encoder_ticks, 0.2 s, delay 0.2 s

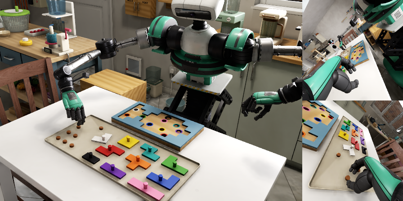R joints 77 53 -66 66 108 -69 -65, 610 -304 43, 0 0 -100, 38 92 0, 26, tips 15 26 124, 24 67 125, 6 67 126, -10 40 66, -21 39 59. L joints 87 115 -81 116 148 -75 -90, 322 365 164, 6 -28 -96, -18 94 -28, 26, tips 15 -26 124, 23 -67 125, 6 -67 125, -10 -40 67, -21 -39 60. Torso joints 175. Base. Camera 1394 571 737, -75 -47 -46, -55 84 3
2926,2647,1299,2796,3274,1268,1313,26,15,26,124,24,67,125,6,67,126,-10,40,66,-21,39,59,3032,3352,1123,3365,3728,1192,1029,26,15,-26,124,23,-67,125,6,-67,125,-10,-40,67,-21,-39,60,175,0,0,2048

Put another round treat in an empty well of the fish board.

2905,2632,1301,2773,3273,1283,1290,13,15,33,124,24,61,125,6,60,126,-10,40,65,-21,39,59,3032,3352,1122,3365,3728,1192,1029,26,15,-26,124,23,-67,125,6,-68,125,-10,-40,67,-21,-39,60,175,0,0,2048
